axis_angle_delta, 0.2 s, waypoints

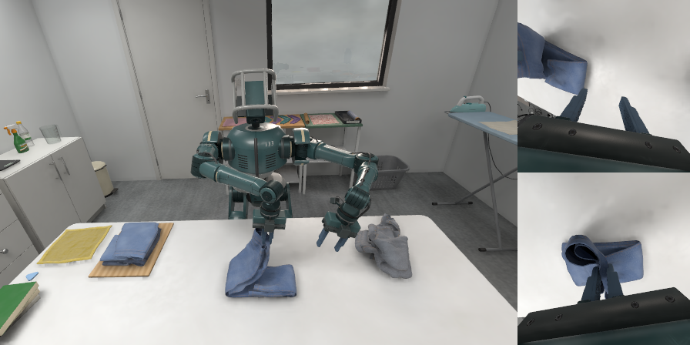R 512 37 159, -2 -10 -99, -1 99 -10, 12. L 536 252 153, -1 -35 -94, 0 94 -35, 58. Base. Camera 1217 40 803, -89 -3 -46, -1 100 -4

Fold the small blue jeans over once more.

right position: 0.0 2.9 -2.9; rotation: -0.96 -0.28 0.00 1.5; gripper: 0.9
left position: -0.1 0.8 -0.5; rotation: -1.00 0.04 0.00 1.6
